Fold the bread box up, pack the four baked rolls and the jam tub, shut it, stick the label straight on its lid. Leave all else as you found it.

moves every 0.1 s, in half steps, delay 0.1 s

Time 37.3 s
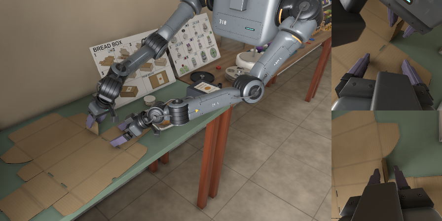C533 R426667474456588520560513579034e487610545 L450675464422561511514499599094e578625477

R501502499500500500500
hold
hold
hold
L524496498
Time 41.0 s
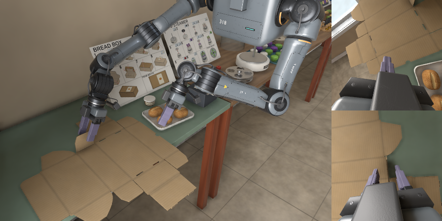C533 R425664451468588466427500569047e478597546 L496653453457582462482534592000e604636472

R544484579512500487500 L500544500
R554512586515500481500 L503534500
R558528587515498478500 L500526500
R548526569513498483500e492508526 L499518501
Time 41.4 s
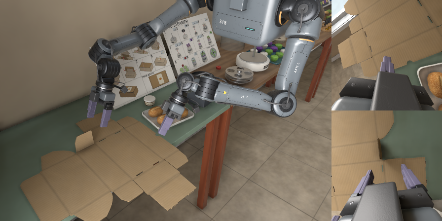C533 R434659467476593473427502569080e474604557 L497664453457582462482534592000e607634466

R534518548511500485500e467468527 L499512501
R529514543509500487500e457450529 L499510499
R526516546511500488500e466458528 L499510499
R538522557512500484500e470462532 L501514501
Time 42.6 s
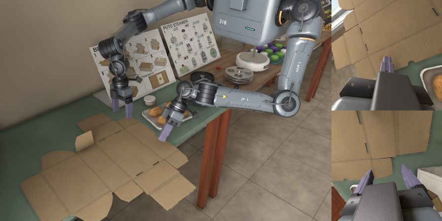C533 R453669495500600490428506569080e463593572 L496671453457582462482534592000e608632463

R497498497 L500500500
hold
hold
hold
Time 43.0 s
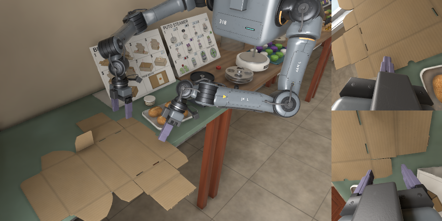C533 R453669495500600491428506569080e463593572 L496671453457582462482534592000e608632463

Re496492502
Re490476502
Re487464499
Re487460499
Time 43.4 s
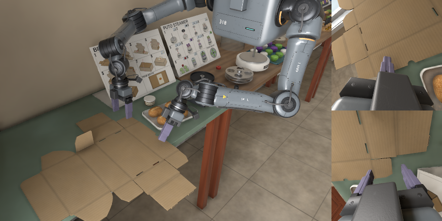C533 R453669495500600491427506569080e462590572 L496671453457582462482534592000e608633463

Re489460498
Re491462495
Re493462496
Re493456493
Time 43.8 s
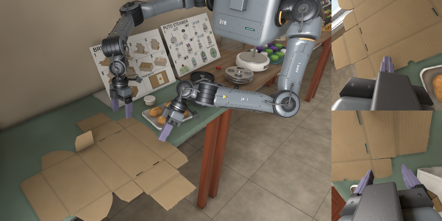C533 R453669495500600491427506569080e459582571 L496671453457582462482534592000e608633463

Re495462490
hold
Re499488499
hold
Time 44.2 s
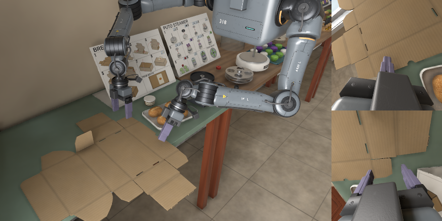C533 R453669495500600491427506569080e458575570 L496671453457582462482534592000e608632463

hold
hold
R507518495499506501500 L496512496500504500500
R514536491497514503500 L494524492500508500500
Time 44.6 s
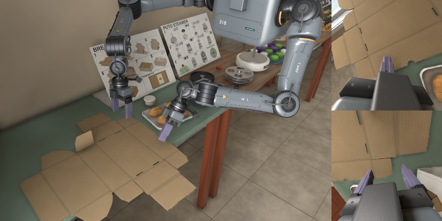C533 R453669495500600490428507569080e458574569 L496671453457582462482534592000e608633463

R518542489497516503500 L495528490500510500500
R517538488497514503500 L494526492500508500500
R514524488497510503500 L496516496500504500500
R508506488
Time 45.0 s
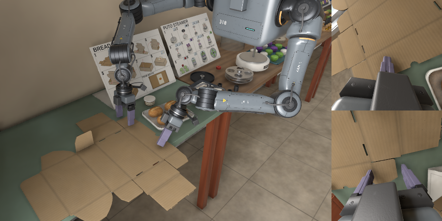C533 R456677492497599489435506576080e460579568 L495676452454582465488534593000e608632461

R515506487
R518506484
R515506487
R512502490496498496500
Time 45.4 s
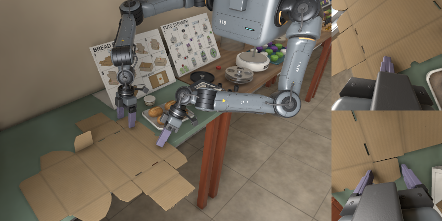C533 R457677491494599490437504577082e460580565 L494676452454582465488534593000e609632461

R511492491
R510478493
R510468490
R512466487 L501510501
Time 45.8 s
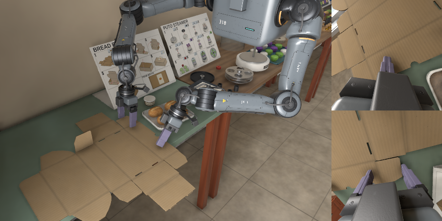C533 R458675490495599489436505577082e460579566 L495676451454581465488534593000e609632461

R515466484
R518468481496500499500
R519474479
R519478479494500500500e500486494
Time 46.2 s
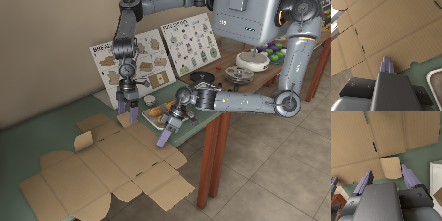C533 R459668489495599489436505577082e460576565 L495676451454581464488534593000e609632461

R515488484
R505500494
R484512520498500496500
R465516541500500494500
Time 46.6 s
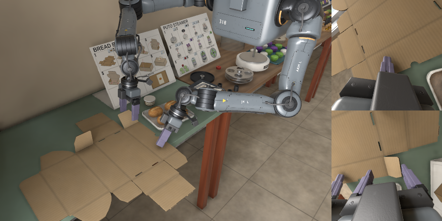C533 R461665487494599488436505577082e460574564 L495676451454581464488534593000e609631461

R469512534
R488504513
hold
hold
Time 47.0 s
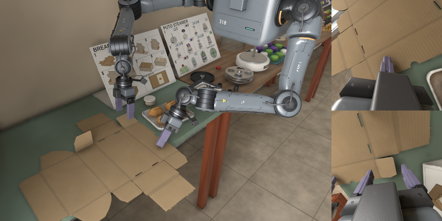C533 R456668492496599488437507577080e458575570 L495676451454581465488534593000e609631461

R501532499494494495500
R504562496488490489500
R507548495491492492500
R510514490
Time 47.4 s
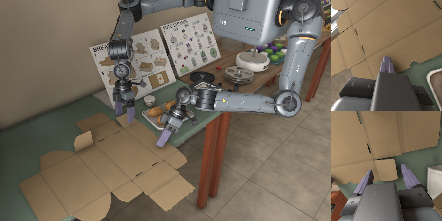C533 R456674492501599484434513574080e458579572 L495676451454581465488534593000e609631461

R511500485
R512498487
R514482488e500488492
R514462488e497476494
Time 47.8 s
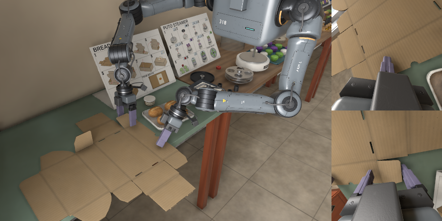C533 R458676489502598482433515573080e459580570 L495676451454581465488534593000e609631461

R520452478497500503500
R524454474496502504485
R526462472495502506500
R527472473495500506467
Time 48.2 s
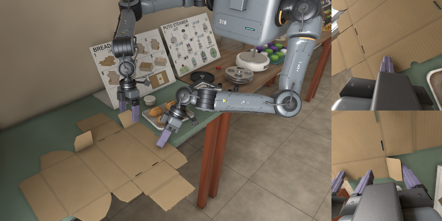C533 R462667485500598481433514573081e459576568 L495676451454581465488534593000e609631461

R527486473495500506500
R527502471495502506500
R533520465493502507500
R535536462493502507500
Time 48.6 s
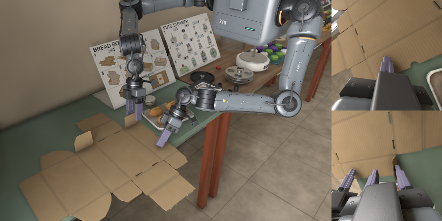C533 R468663479495597477433514573048e460575565 L495676451454581465488534593000e609631461

R533550468495502506500e517524470
R525552476
R514534488499500501500
hold
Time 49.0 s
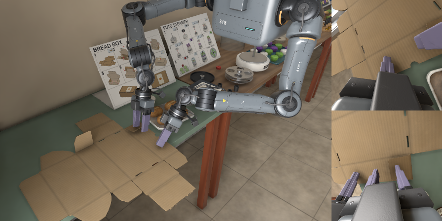C533 R475673472491596473433514573048e464581558 L495676451454581465488534593000e608631461

hold
R496496504 L501508501
R477462525506500500500 L501498501
R456426547514498499460 L501482499501500499540
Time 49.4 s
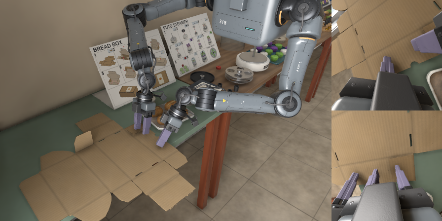C533 R475674471490596473433514573048e464581557 L495676451454581465488534593000e608631461

R458418545520490508460 L501456487500502500540
R470434532522478518460e498442485 L506440473500502500540
R490464510515462522500 L521458448500500500540
R503490497508450524500 L527484435500498500540
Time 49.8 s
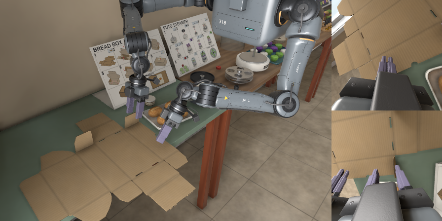C533 R467658480486598484427500568048e461570559 L495667448454582465489533594013e608633464

R510504493502442524463 L530496430500500500540e518494487
R510508490501444523500 L530498432501498501538
R507512493502454518500 L528498444507490504500
R507518493501466514500 L526500464517480508500
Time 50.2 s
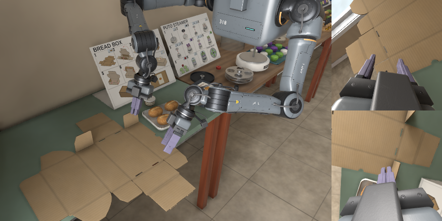C533 R468658479476595479407483533005e462567558 L501665433454582465488533594071e612633462

R504526498499480507500 L524502486527470512500
R501532501 L521502503535460516500
R499536501 L519500512540456518500
R500536500500500500500e507512490 L519502512540454518500
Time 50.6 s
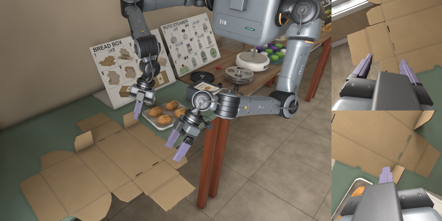C533 R469663478474593475404477517000e462570558 L507665429453584472465512593080e611638472

R500536500 L520504511539454517500
R500532500 L519502509536458517500
R499520501 L513502507523474510500
R500506500
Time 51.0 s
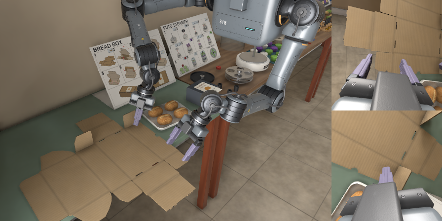C533 R469671478474593475404477517000e463573557 L511665432449584481437479575080e605642490

hold
hold
L499500501500500500500
L499500501
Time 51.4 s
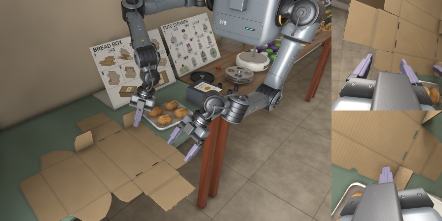C533 R469672478474593475404477517000e463574557 L512665432449584482434476572080e604643492

R500506500 L499514501
R500518500 L500538500501500501500
R500526500 L500558500503500503500
R500528500 L499562501504500504500
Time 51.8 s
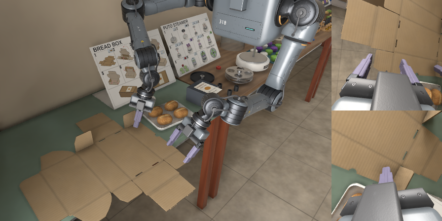C533 R469673478474593475404477517000e463575557 L511669432449584482434475571080e607643491

R500520500 L493548507
R500512500 L482522519
L481492521
L488474516497500497500
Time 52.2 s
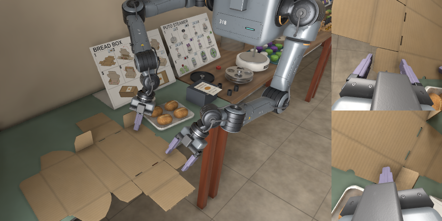C533 R469676478473593475404477517000e463577556 L510678433447583484435473571079e612643489

L490456510494500497500
R501512501500500500500 L486452515494500497500
L481452521494500497500
L476452526492500500500
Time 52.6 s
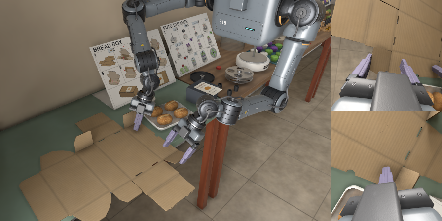C533 R469676478473593476404477517000e464577556 L508671436450584481434477571081e610643489

L473456529492500503486
L474464528495500506500
R501512501 L476478526495498509467
L476494526493498507500
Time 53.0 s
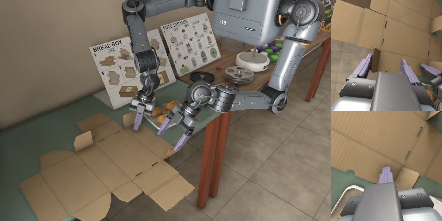C533 R469676478473593476404477517000e464577556 L502662442448582476434479572080e609642486

L473510532493498507500
L466524539493498510500
L467542538493498507500
L474554531495500506500
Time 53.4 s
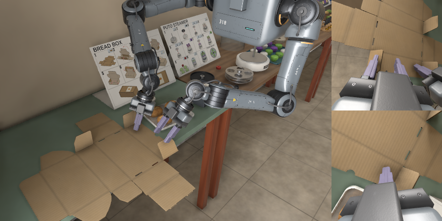C533 R469676478473593476404477517000e464577556 L495664449444577471434479572047e613640476

L484544520
L495522509e500494489
Le501496493
hold
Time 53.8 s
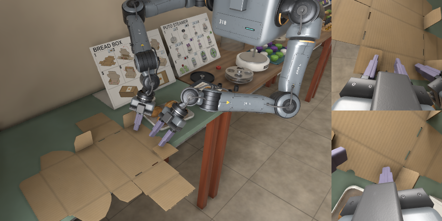C533 R469676478473593476404477517000e464577556 L491672454442575468434479572047e613638470

R501508501 L515490487500500497500
R501502501 L540466463498500490500
R498488496 L560464447487500488500
R492470488497502500500 L566492447473500488500
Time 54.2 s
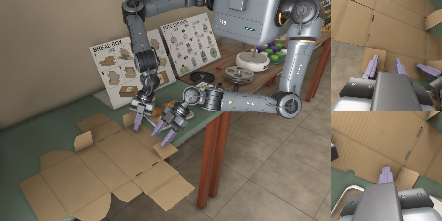C533 R469676478473593476404477517000e463577556 L495669450444577468433482572047e615638471

R482464470493506499500 L554510460465498497500
R468478452490508496500e504490487 L530512482467498513500e533436403
R461492445488510495500 L517512497471500522500e510454439
R457496444487512496500 L512512508473500527500e492472468
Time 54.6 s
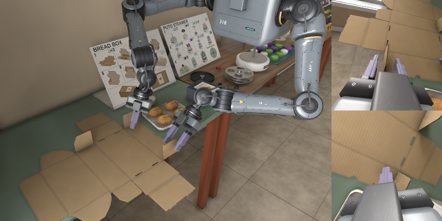C533 R465671471474592472405479522000e464574555 L506668442445567450433499574047e625628453

R452498437486512498500 L513510509471498531500
R454500432484512496500 L513506507470498532460
R471518457491508497500 L507502504480498522460
R490536488 L502500504493500507460
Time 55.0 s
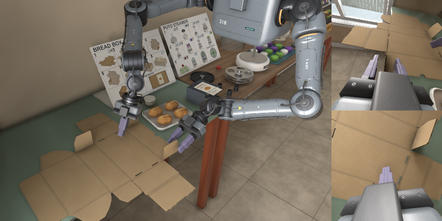C533 R455670457474590465407485532000e467577549 L509670443433542439433500574047e622625450

R500528500
L500500500500500500467
hold
hold
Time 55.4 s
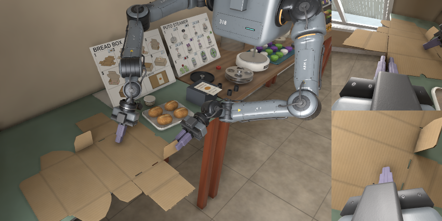C533 R454675456474590465407486533000e469580548 L509670444432537437433501574005e621626451

hold
hold
L493494496515500487500
R497502500 L486484495529500472500e518490487
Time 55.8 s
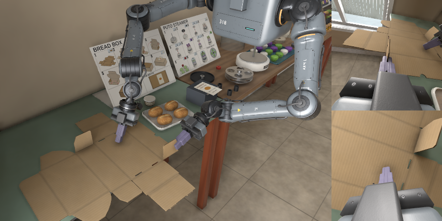C533 R454675456473590465407485533000e469580548 L509670444432539438432500574002e621626451

R497504500499498499500 L486480495531498466500e522512512
R500502503500494500500 L490480499531496466500
R502502504500492500500 L493482505533492468500
R503502503500486500500 L497484509534486466500
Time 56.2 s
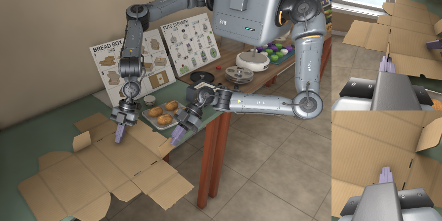C533 R453675456474590464406486531000e469580548 L506665443447567449430500572002e624628453

R506504503500478500500 L499486518538478465500
R506504503500472500500e492488509 L501488531543472466500
R509502503501466499500 L503490541544466467500
R511502500501468499500 L506492541530468476500
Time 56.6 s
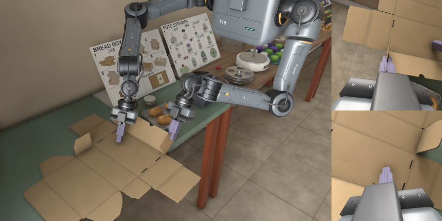C533 R454675456481590460402485514000e467579550 L506663448474590466419499558002e609639475

R510502498499476499500 L507496537514476488500
R510504498499484499500 L510502534490482502500
R508504500501488499500 L511508541468486514500
R508502500501488499500 L513512545455488519500e531458393
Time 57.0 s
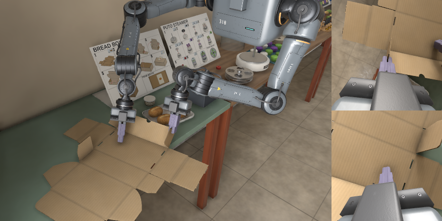C533 R456675456488590457401486497000e466577552 L507662456483592464410500543002e602638477

R507502498500488500500 L514512546454490520500e496438395
R503504500500492500500 L510510534467492515532e478444430
R499510501 L506506514486496506500e486474474
R499514501 L507480510
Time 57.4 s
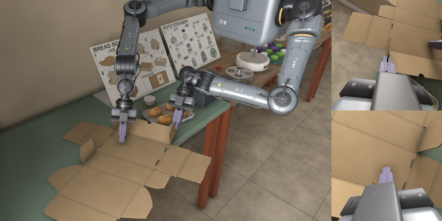C533 R457675456492590457401486490000e466577552 L510665464475574438407500537002e603626455

R499512501 L515440519504500498500
R500508500 L520428511508500497540
R501496499 L517448475514500494540
R501488499 L515470437521500489540
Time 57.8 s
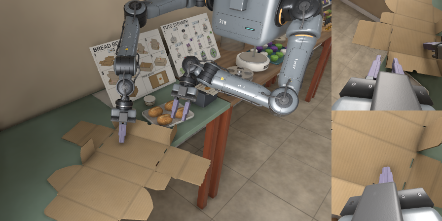C533 R457676456492590457401486490000e466577552 L513653465476577441407499537042e604627456

R501478499 L515486410526500489531
R497476497 L513498398528500490500
R493476493499504501500 L509504394527500492500
R485480481496512502500 L498512397523500496500
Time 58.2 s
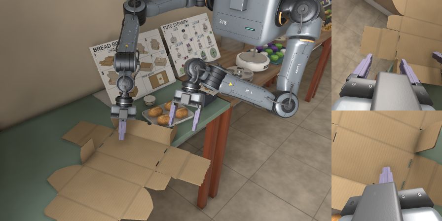C533 R457672456491590457401486490000e465575553 L516651446483589458407499537080e610636468

R473488467494520503500 L481520403520502502500
R461498451492528506500 L464532409516502509500
R449502437489538506500e540520445 L449540414513500515500
R447504434489540506500e554524430 L445542421511500518500
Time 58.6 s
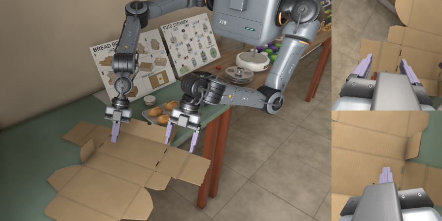C533 R450670447481587455402483509000e468577548 L511657425480594473407491537080e600637477

R449504437490538507500 L446538431508500518500
R455506442490536507500 L450536440505500518500
R473506464493524505500 L465522462502500513500
R491502489 L485506486
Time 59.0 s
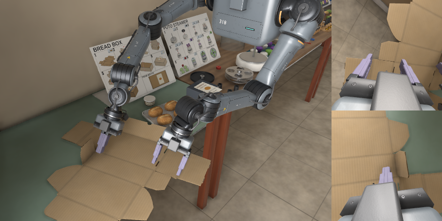C533 R439671434465583456409481537000e483583532 L501666410468593480409477535080e588632478

hold
hold
hold
hold
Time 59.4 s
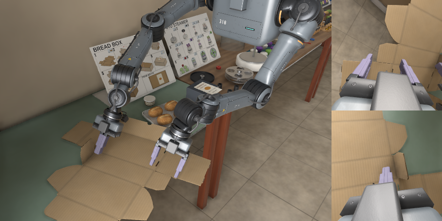C533 R438671434464582456410480538000e486584530 L500666410467592479410476536080e587631478

R501500499 L499498499
R501500496 L499498499
hold
hold
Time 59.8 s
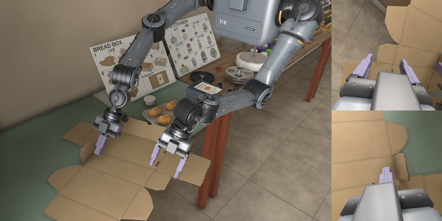C533 R439671433464582456410480538000e486584529 L500666409467592479410476536080e587631477

hold
hold
R496512504 L494528497501502501500
R495524506500502500500 L488554495502502504500
